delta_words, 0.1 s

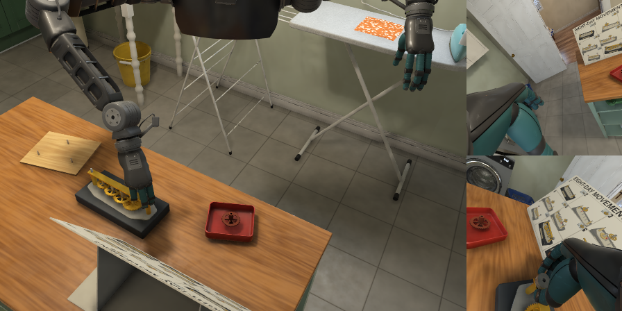R -205 804 699, -1 100 1, 36 1 -93, 24, tips 15 28 124, 24 67 126, 6 66 126, -10 40 66. L 452 528 895, 0 100 0, 3 0 100, 96, tips 15 12 123, 21 -106 124, 4 -106 125, -13 -107 122. Base. Camera 906, 2 68 73, 100 -3 0

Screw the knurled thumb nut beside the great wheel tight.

R left 1 up 2 near 2 ccw 8 tipright 1 close 4t500501500i500499500m500499500r500500500 L right 0 B500500500
